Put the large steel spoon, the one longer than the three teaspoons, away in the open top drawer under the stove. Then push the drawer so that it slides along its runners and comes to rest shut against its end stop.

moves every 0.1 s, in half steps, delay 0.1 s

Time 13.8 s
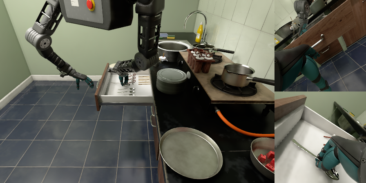C533 R473672536500600500524500597000t515534623i522545624m504545623r488548621e514580447 L397673529518598500402518499096t515512623i521394624m504394625r487393622e366564473

Rt500478502i501528501m499529503r500523501
Ri500521500m500522501r500517500
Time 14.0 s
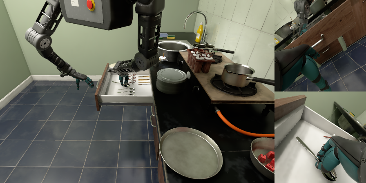C533 R473672536500600500524500597010t515529623i523554625m504553624r488556621e514580447 L397673529518598500402518499096t515512623i521394624m504394625r487393622e366564473

Rt500494500i498511500m501511500r500511500
Rt500503500r499507500
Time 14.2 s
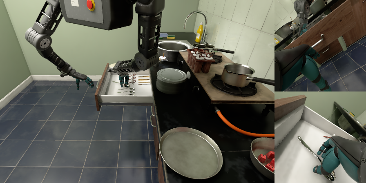C533 R473672536500600500524500597044t515514624i523573625m503573626r488571622e514580447 L397673529518598500402518499096t515512623i521394624m504394625r487393622e366564473

Rt500504500
Rm500501500
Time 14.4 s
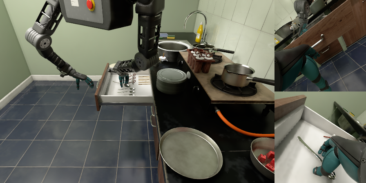C533 R473672536500600500524500597047t515514624i522576625m504576626r488575622e514580447 L397673529518598500402518499096t515512623i521394624m504394625r487393622e366564473

Rr500501500
hold
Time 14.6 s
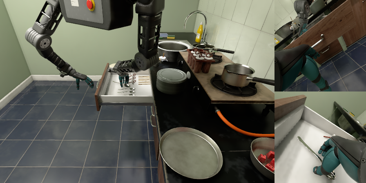C533 R473672536500600500524500597046t515516624i521577625m504577626r487577622e514580447 L397673529518598500402518499096t515512623i521394624m504394625r487393622e366564473

hold
R500470500
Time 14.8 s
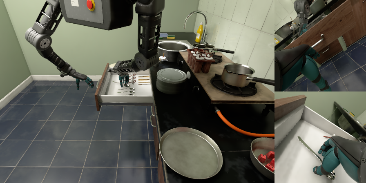C533 R473672536500600500524500597046t515516624i521577625m504577626r487578622e514580447 L397673529518598500402518499096t515512623i521394624m504394625r487393622e366564473

R502438499
R504410499
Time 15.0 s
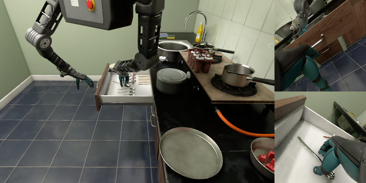C533 R473670536500600500524500597046t515516624i521577625m504577626r487578622e515580446 L397673529518598500402518499096t515512623i521394624m504394625r487393622e366564473

R503398497e537502478
R506390494e539500479
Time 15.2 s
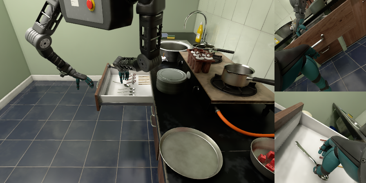C533 R474661536500600500524500597046t515516624i521577625m504577626r487578622e518581443 L397673529518598500402518499096t515512623i521394624m504394625r487393622e366564473

R516390490e539498479
R529392481e542498474
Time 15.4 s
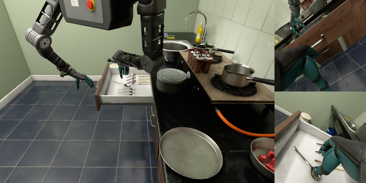C533 R474646536500600500524500597046t515517624i521577625m504577626r487578622e524581439 L397673529518598500402518499096t515512623i521394624m504394625r487393622e366564473

R539398473e547496470
R547412466e550494467
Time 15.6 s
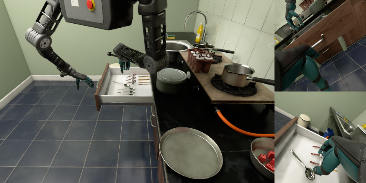C533 R476637534500600500524500597046t515517624i521577625m504577626r487578622e526581438 L397673529518598500402518499096t515512623i521394624m504394625r487393622e366564473

R551426464e550490467
R550444467
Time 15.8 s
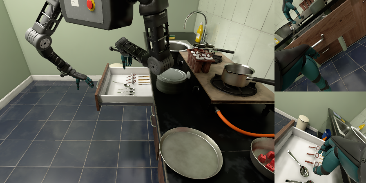C533 R482626530500600500524500597046t515517624i521577625m504577626r487578622e534580432 L397673529518598500402518499096t515512623i521394624m504394625r487393622e366563473

R539458473
R522476484500500500500
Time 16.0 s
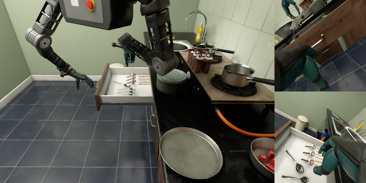C533 R486621527500600500524500597046t515517624i521577625m504577626r487578622e536579431 L397673529518598500402518499096t515512623i521394624m504394625r487393622e366563473

hold
hold
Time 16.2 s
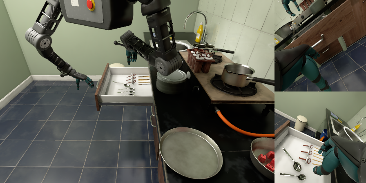C533 R489618525500600500524500597046t515517624i521577625m504577626r487578622e539578428 L397673529518598500402518499096t515512623i521394624m504394625r487393622e366563473

R500502500
L503500501
